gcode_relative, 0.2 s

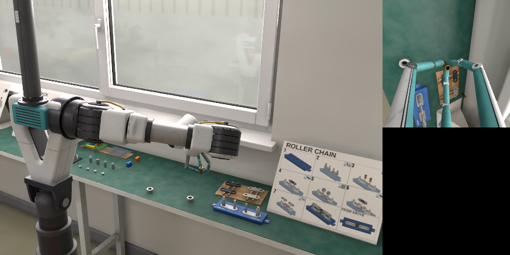R 573 -315 109, 50 2 -87, 73 -55 40, 13, tips 0 -13 199, 10 6 199, -12 7 199. Base. Camera -847 -948 893, 84 41 -35, 44 -90 1

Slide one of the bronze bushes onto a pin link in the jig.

G91 G1 X-21.2 Y-43.8 Z1.0 A0.1 B1.4 C-3.8 S0.5
